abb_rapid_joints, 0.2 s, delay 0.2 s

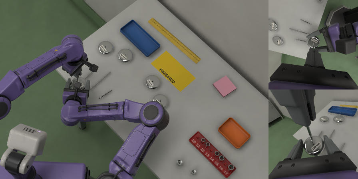R joints 108 36 64 129 1 96 80, 529 -90 938, 87 -2 -50, -3 -100 0, 70. L joints 130 -16 48 52 3 -99 130, 530 -90 1032, 0 0 -100, -79 61 0, 5. Torso joints 682. Camera -253 -291 2643, 41 -2 -91, 4 -100 4
T_ROB_R: MoveAbsJ [107.8,36.2,63.5,128.5,1.2,95.7,79.7], vmax, fine, tool0;
T_ROB_R: g_MoveTo 69.6;
T_ROB_L: MoveAbsJ [129.9,-15.7,47.8,52.0,3.4,-99.5,130.2], vmax, fine, tool0;
T_ROB_L: g_MoveTo 5.0;
Set_torso [682.4];

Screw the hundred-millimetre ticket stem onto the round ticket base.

T_ROB_R: MoveAbsJ [107.9,36.2,63.5,128.6,1.1,95.7,79.7], vmax, fine, tool0;
T_ROB_R: g_MoveTo 59.5;
T_ROB_L: MoveAbsJ [123.5,-11.0,60.8,52.4,-9.7,-104.6,76.0], vmax, fine, tool0;
T_ROB_L: g_MoveTo 0.0;
